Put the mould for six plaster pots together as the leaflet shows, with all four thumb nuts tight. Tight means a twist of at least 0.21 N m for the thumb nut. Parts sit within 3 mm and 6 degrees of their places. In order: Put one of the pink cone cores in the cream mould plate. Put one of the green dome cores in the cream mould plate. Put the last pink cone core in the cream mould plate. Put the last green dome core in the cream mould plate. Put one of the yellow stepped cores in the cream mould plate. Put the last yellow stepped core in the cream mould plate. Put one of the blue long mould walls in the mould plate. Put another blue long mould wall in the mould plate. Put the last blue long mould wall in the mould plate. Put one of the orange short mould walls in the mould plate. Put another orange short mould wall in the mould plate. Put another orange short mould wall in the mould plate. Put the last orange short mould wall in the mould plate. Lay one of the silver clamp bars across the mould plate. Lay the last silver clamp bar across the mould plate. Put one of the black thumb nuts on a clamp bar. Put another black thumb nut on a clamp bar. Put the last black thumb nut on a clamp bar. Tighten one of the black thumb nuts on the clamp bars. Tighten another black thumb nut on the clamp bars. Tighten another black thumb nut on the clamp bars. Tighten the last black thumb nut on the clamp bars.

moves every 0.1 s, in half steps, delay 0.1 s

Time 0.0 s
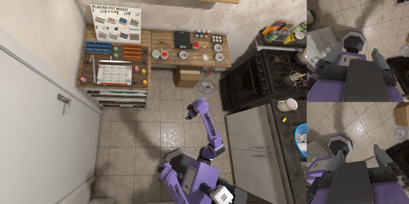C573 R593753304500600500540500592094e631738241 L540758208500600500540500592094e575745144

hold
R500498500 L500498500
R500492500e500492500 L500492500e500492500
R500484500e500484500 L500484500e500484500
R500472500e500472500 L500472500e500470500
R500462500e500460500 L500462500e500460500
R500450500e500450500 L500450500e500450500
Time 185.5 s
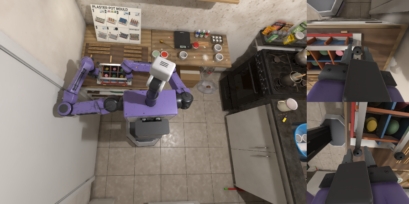C573 R476778382500600500460499592036e557746387 L408779382500600500400500509036e383734302

R500500500500326500500 L502498501500326500500
R500500500500326500500 L500498500500326500500
R501498498500326500500e508458509 L500500500500324500500
R501498498500326500500 L501500498500324500500
R500498500500326500500 L501500498500324500500
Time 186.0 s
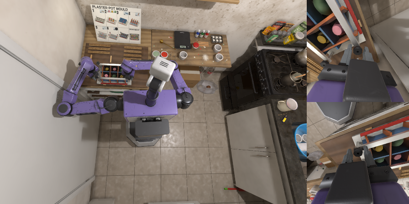C573 R476779382500600500400500504036e558737390 L408779382500600500449500414036e383733302

R500500500500326500500 L501498498500326500500
R500500500500326500500 L500498500500326500500
R500500500500326500500 L500498500498326499500
R500498500498326499500 L500500500498326499500
R500498500498326499500 L500500500498326499500
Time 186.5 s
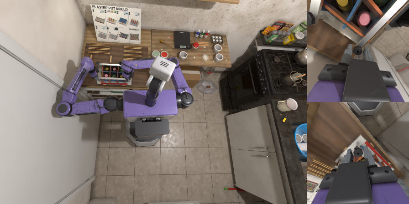C573 R476779382500600500452500412036e559728390 L408778382500600501555501417036e383732302

R500498500498326499500e501462498 L502500501500326500500
R501500498499326502500 L502500501500326500500
R503500500499326502500 L502498501500324500500
R502500501499326502500 L500498500500324500500
R502498501500326500500 L500498500500324500500
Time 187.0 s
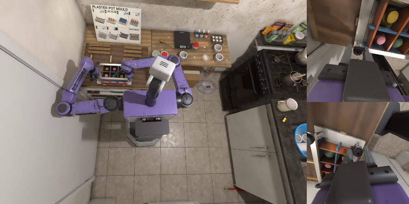C573 R476778382500600500558500419036e559721390 L408779382500600500599500513036e383731302

R500500500500326500500 L500500500500326500500
R500498500500326500500 L500500500500326500500
R500500500500324500500 L501498498500326500500
R500500500500340500500e498480496 L501498498500342500500
R500500500500424500500 L501498498500424500500
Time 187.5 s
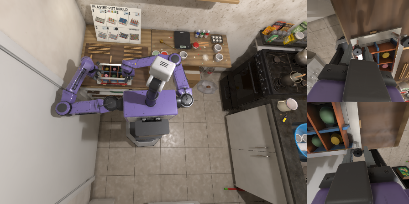C573 R476778382500600500599500517036e559714389 L408778382500600500531500595036e383730302

R501500498500522500464 L500500500500522500464
R500500500500606500500 L500500500500606500500
R502500501500650500500 L500500500500650500500
R502500501500668500500 L500500500500668500500
R502500501500672500500e504532505 L500500500500672500500
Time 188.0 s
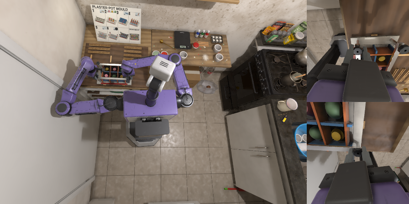C573 R476778382500600500599500515027e559715389 L408778382500600500534500594026e383729302

R502500501500674500500 L500500500500674500500
R502500501500674500500 L500500500500674500500
R502500501500676500500 L500500500500674500500
R502500501500676500500 L500500500500674500500
R502500501500676500500e500542503 L500500500500674500500
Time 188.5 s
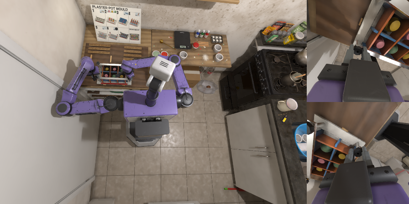C573 R476778382500600500557500418027e559721390 L408778382500600500599500512026e383731302

R502500501500674500500 L498500499500674500500
R502500501500674500500 L498500499500676500500
R502500501500674500500 L497500500500676500500
R502500501500676500500 L497500500500676500500
R502500501500676500500e498550496 L497500500500674500500
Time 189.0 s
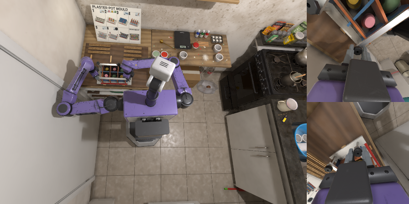C573 R476779382500600500451500413027e559728390 L408778382500600500554500416026e383732302

R502500501500676500500 L497500500500674500500
R502500501500674500500 L497500500500674500500
R502500501500674500500 L497500500502674501500
R502500501499674502500 L497500500502674501500
R502500501499676502500 L497500500502674501500
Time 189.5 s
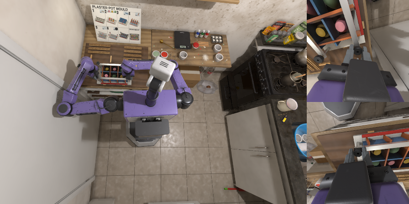C573 R476779382500600500400500506027e558737389 L408778382501600500448500415026e383733302

R502500501499676502500 L499500502502676501500
R502500501500676500500 L499500502502676501500
R502500501500674500500 L499500502502676501500
R502500501500674500500 L499500502500674500500
R502500501500658500500 L499500502500658500500
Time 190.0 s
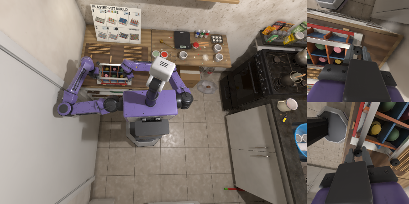C573 R476779382500600500462500593027e557746387 L408778382500600500401500510026e383735302

R502500501500576500500 L499500502500574500500
R502500501499478502514 L499500502500478500514
R502500501499394502509 L499500502500394500509
R502500501500350500500e509466514 L502500501500350500500
R500498500500332500500 L502500501500334500500
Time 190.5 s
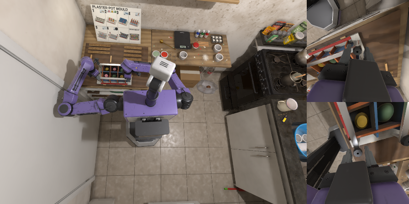C573 R476779382500600500501500600036e556749386 L408779382500600500412500548035e383735303

R500498497500328500500 L500498500500328500500
R500498497500326500500 L500500500500326500500
R501500498500326500500 L500498500500326500500
R500500500500326500500 L500500500500326500500
R500500500499326502500 L501500498500326500500
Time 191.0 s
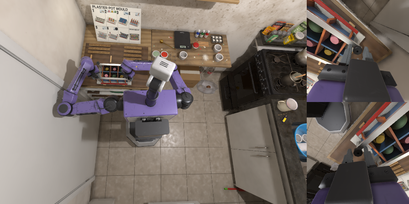C573 R476779382500600500412500547036e558741389 L408779382500600500417500444035e383734302

R500500500499326502500 L500500500500326500500
R500498500499326502500 L501500498500326500500
R500498500500326500500 L500498500500326500500
R500498500500326500500e500458503 L502498501500324500500
R500498500500326500500 L500498500498324499500
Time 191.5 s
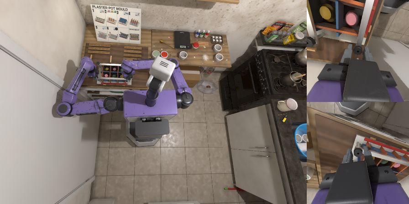C573 R476779382500600500419500441036e559731390 L408779382500600501513500401035e383733302

R500498500500326500500 L500500500498324499500
R503500500500326500500 L500500500498326499500
R500500500500326500500 L500500500500326500500
R500500500500326500500 L502500501500326500500
R500500500499326502500 L503500500500326500500
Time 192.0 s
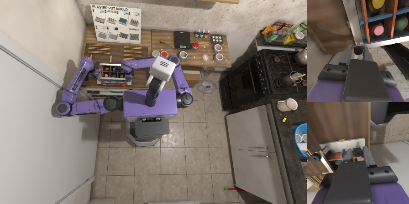C573 R476779382501600500517500402036e559723390 L407778382500600500595500469035e383731302

R501500498500326500500 L501500498500326500500
R503500500500324500500e502472497 L501500498500326500500
R500498500500324500500 L500498500500326500500
R500498500498324499500 L500498500500324500500
R500498500500326500500 L500498500500324500500
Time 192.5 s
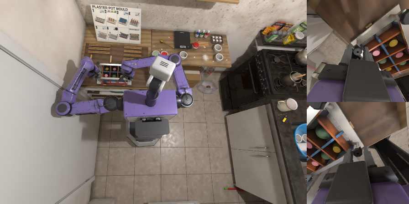C573 R476779382500600501596500473036e559717390 L408779382500600500570500572035e383730302

R500500500500334500500 L500500500500332500500
R500500500500376500500 L500500500500376500500
R502500501500424500500 L500500500500424500500
hold
hold
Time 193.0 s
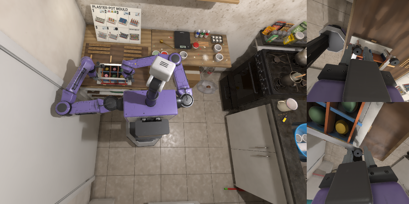C573 R476778382500600500578500562036e559712389 L408778382500600500482500598035e383729302

hold
hold
hold
R500500500500550500464 L501500498500550500464
R500500500500600500500 L502500501500600500500
R500500500500644500500e501526506 L502500501500644500500
